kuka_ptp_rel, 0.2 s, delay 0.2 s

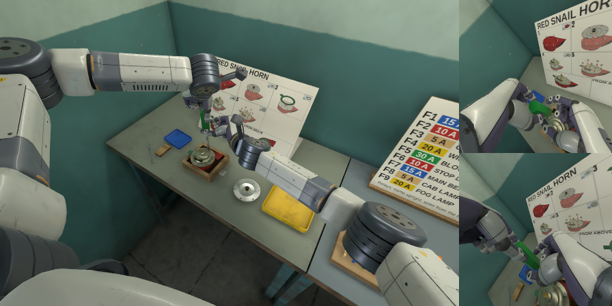R joints 60 -9 -85 56 -3 -13 144, 598 324 165, -4 95 -31, 100 4 0, 23, tips 15 21 124, 15 73 126, 6 44 74, -10 40 66, -22 39 60. L joints 99 53 -108 102 56 -83 100, 597 332 207, 0 -1 -100, -69 -72 0, 11, tips 15 -28 124, 15 -64 125, 6 -45 63, -10 -42 56, -22 -42 51. Torso joints 775. Base. Head 24 48. Camera 122 32 645, 61 27 -74, 41 -91 0

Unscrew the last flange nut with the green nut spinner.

R: PTP_REL {A1 0.25, A2 0.07, A3 -0.16, A4 0.18, A5 0.29, A6 -0.13, A7 0.05}
R: GRIP(22.4)
L: PTP_REL {A1 0.32, A2 -6.61, A3 -1.59, A4 -11.13, A5 10.57, A6 -7.81, A7 16.34}
L: GRIP(0.0)
SET_torso({t1 -1.6})
